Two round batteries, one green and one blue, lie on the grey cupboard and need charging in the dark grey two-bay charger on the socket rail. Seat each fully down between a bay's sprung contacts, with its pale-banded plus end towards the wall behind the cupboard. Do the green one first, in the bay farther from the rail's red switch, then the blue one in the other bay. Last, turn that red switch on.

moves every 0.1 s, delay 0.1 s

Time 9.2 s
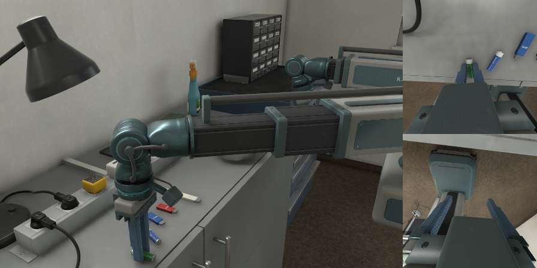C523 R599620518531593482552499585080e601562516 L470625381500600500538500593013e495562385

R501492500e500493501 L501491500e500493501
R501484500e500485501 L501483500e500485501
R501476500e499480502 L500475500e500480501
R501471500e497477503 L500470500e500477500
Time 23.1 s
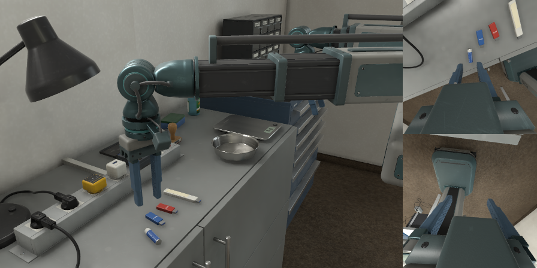C523 R599597518531593482552499585080e601539516 L473602395500600501578499562031e498539397

R501502500e500503501 L500502500e500503501
R501509500e500510501 L500509500e500510501
R500518500e501518500 L501517500e501518501
R500524500e502522499 L501524500e501522501
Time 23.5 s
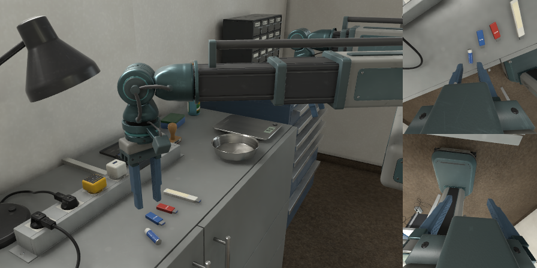C523 R599600518531593482552499585080e601541516 L473604395500600500578500562031e498541397

R501528500e504523498 L501527500e501523501
R501528500e504522498 L501528500e501522501
R501527500e502522499 L501527500e501522501
R501522500e499522501 L501523500e501522501
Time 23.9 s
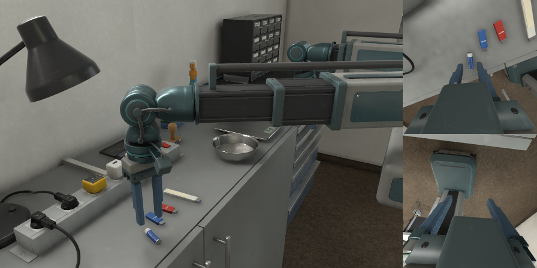C523 R599611518530594483552499585080e601550516 L473615395500600500578500562031e498550397

R501514500e498516502 L501515500e501516501
hold
hold
hold
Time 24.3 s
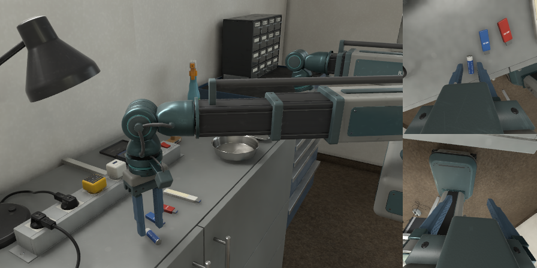C523 R599616518531593482552499585080e601557516 L473620395500600500578500562031e498557397

hold
hold
R501501500 L501501500
R501507500e501508500 L501506500e500508501
R501512500e501513500 L501512500e500513501
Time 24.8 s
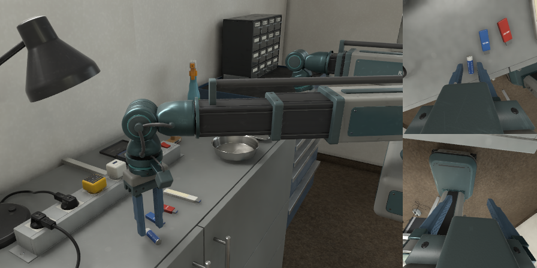C523 R599616518531593482552499585080e601557516 L473621395500600500578500562031e498557397

R501512500e501513500 L500512500e500513501
R501506500
hold
hold
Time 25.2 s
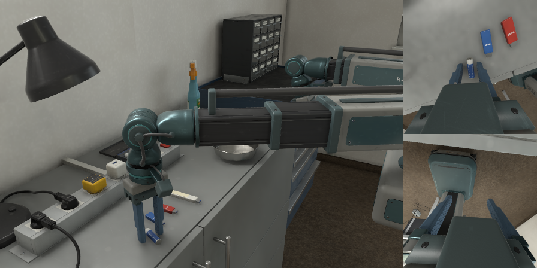C523 R599620518531593482552499585080e601562516 L473625395500600500578500562031e498562397

hold
hold
L501499500500500500469
hold
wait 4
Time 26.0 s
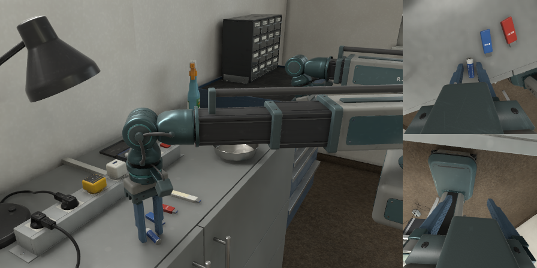C523 R599620518531593482552499585080e601562516 L473625395500600500578500562021e498562397

hold
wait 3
R501497500 L501497500
R501492500e500493500 L501491500e501493501
R500483500e500485500 L501483500e501485501
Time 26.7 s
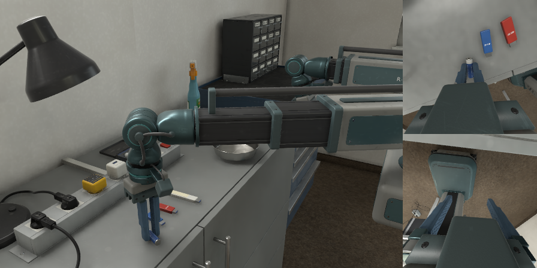C523 R599620518531593482552499585080e601561516 L473624395500600500578500562013e498561397

R501475500e499479501 L501475500e501479501
R501470499e497477502 L501470500e501477500
R501470500e498477502 L501469500e501477500
R501471500e498478502 L501469499e501478500
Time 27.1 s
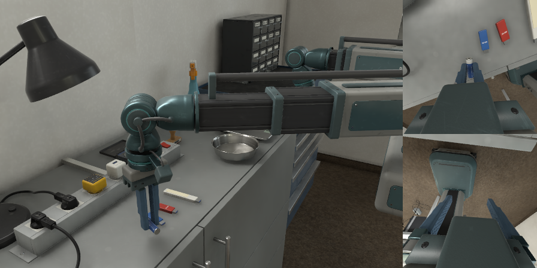C523 R599612518532593481552499585080e600553517 L473616395500600500578500562013e498553397

R501472500e500478501 L501470499e501478500
R501472500e500478500 L501470500e501478501
R501476500e502478499 L501473500e501478501
R501483500e504482498 L501480500e501482501
